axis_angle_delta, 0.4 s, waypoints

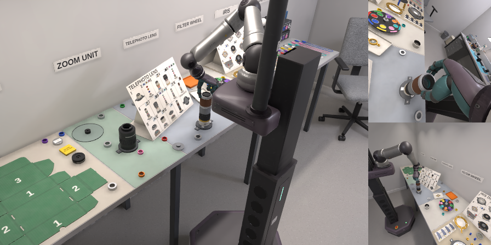R 392 -125 191, 0 -1 -100, -41 -91 0, 51, tips 15 12 124, 24 78 125, 7 79 125, -10 43 56, -22 42 51. Base. Camera -538 1065 1056, 55 -61 -57, -73 -69 3

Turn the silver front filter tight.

position: 0.1 0.3 0.0; rotation: 0.01 0.00 -1.00 58.4; gripper: 3.6; thumb: 0.1 1.9 -0.2; index: -0.1 -0.6 -0.1; middle: 0.0 -0.7 -0.2; ring: 0.0 0.0 0.0; little: 0.0 0.0 0.0
base: 0.0 0.0 0.0
